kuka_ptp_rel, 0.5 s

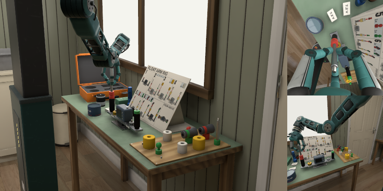R joints -46 39 69 40 -100 106, 388 412 191, 0 -1 -100, 63 -77 1, 9, tips 0 -15 151, 10 6 151, -10 6 150. Torso joints 731. Base. Camera -345 -1297 635, 46 85 -27, 88 -48 0

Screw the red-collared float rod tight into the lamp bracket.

PTP_REL {A1 -4.94, A2 -8.34, A3 15.39, A4 -26.46, A5 19.22, A6 51.07}
GRIP(0.0)
SET_thumb({thumb_x 0.0, thumb_y 3.7, thumb_z -1.8})
SET_index({index_x -3.9, index_y -2.9, index_z -2.9})
SET_middle({middle_x 3.8, middle_y -2.9, middle_z -2.8})
